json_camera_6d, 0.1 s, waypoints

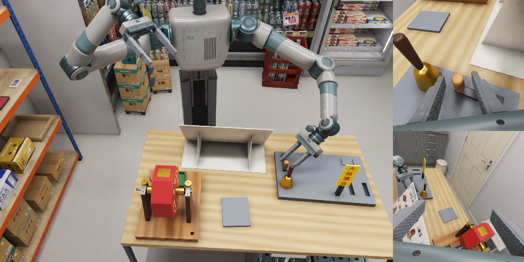R -130 -276 1113, 65 76 -5, -58 44 -69, 128. L 424 156 1426, -67 68 29, -39 -66 65, 51. Base. Camera 1216, -3 -69 -72
{"right": {"position": [-0.130, -0.276, 1.113], "rotation": [0.498, -0.474, -0.726, -0.579, 0.442, -0.685], "gripper": 0.128}, "left": {"position": [0.424, 0.156, 1.426], "rotation": [-0.637, -0.318, -0.702, -0.387, -0.656, 0.648], "gripper": 0.051}, "base": [0.000, 0.000, 0.000]}

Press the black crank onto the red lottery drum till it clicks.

{"right": {"position": [-0.130, -0.276, 1.113], "rotation": [0.497, -0.475, -0.726, -0.579, 0.441, -0.686], "gripper": 0.128}, "left": {"position": [0.424, 0.159, 1.427], "rotation": [-0.642, -0.312, -0.700, -0.388, -0.655, 0.648], "gripper": 0.051}, "base": [0.000, 0.000, 0.001]}
